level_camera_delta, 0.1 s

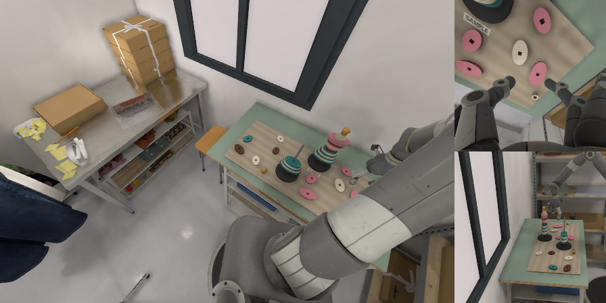R 619 731 326, -2 100 -6, 100 1 -8, 59, tips 0 -42 176, 30 125 157, 0 40 178, -30 125 157. Base. Camera 869, 0 83 56, 100 0 0

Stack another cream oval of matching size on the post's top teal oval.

R482544520505498498501t500499500m500500500r500500501 B500500500
